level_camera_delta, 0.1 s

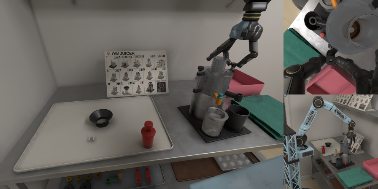R 450 205 663, 0 100 0, -77 0 63, 21, tips 0 -23 175, 30 113 167, 0 21 178, -30 113 167. Camera 500, 1 51 86, 100 -1 0

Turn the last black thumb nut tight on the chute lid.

R500499500500536500485t500512496i500493504m500481493r500496503
